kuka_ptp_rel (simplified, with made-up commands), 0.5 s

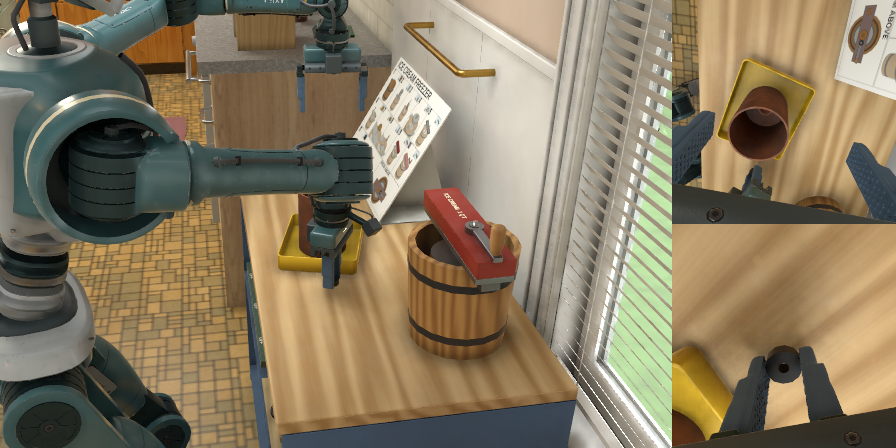R joints 81 4 -113 71 -91 64 -64, 469 18 34, 0 0 -100, -72 -69 0, 26. L joints 107 32 -108 64 -73 89 -83, 584 244 290, 0 0 -100, 92 -39 0, 110. Torso joints 412. Base. Camera -91 -1069 786, 41 79 -46, 89 -46 1

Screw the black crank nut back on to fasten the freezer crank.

R: PTP_REL {A1 10.29, A2 12.38, A3 3.50, A4 10.94, A5 5.53, A6 6.31, A7 -18.49}
R: GRIP(1.0)
L: PTP_REL {A1 -0.04, A2 -0.07, A3 0.01, A4 -0.18, A5 0.02, A6 0.03, A7 -0.11}
